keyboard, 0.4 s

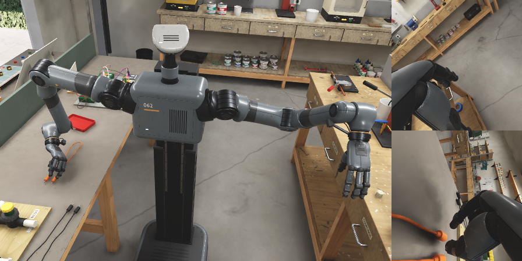R -605 1021 1097, -23 72 -66, 83 -20 -52, 10, tips 17 28 124, 25 65 125, 6 44 75, -13 40 66. L 519 699 767, 0 100 0, 13 0 99, 96, tips 17 13 122, 29 -106 123, 6 -107 125, -18 -107 121. Base. Camera 1057, 3 56 83, 100 -5 0

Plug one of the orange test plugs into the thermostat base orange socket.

R> a1 f10 x1
